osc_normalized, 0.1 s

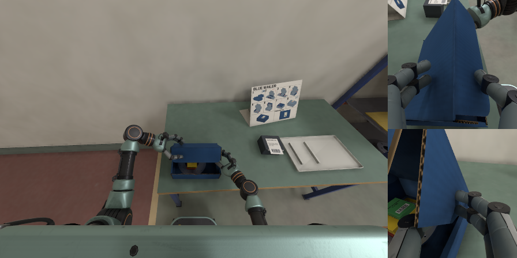R 470 -141 933, 88 41 -25, 42 -91 0, 0, tips 0 -6 145, 12 11 146, -12 9 145. L 454 65 1018, 2 -82 -57, -100 1 -5, 61, tips 0 40 145, 12 -38 146, -12 -38 147. Base. Head 0 52. Camera 126 -1 1596, 62 0 -78, 0 -100 0

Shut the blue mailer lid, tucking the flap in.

[0.000, 0.000, 0.000, 0.000, 0.000, 0.000, 1.00, 0.000, 0.000, 0.000, 0.000, 0.000, 0.000, 0.000, 0.000, 0.000, 0.005, -0.001, -0.008, 0.002, -0.008, -0.001, 0.04, 0.000, 0.000, 0.000, 0.000, 0.000, 0.000, 0.000, 0.000, 0.000, 0.000, 0.000, 0.000, 0.000, 0.000]
